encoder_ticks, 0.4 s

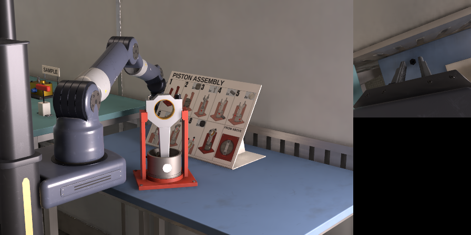R joints -28 79 29 -15 51 38, 742 304 40, 42 -1 -91, -4 -100 0, 34. Torso joints 523. Base. Camera -854 -1286 624, 69 68 -25, 70 -72 0
1735,2948,2377,1872,2625,2475,34,523,0,0,2048

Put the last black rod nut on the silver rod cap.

1734,2970,2376,1867,2606,2483,34,523,0,0,2048
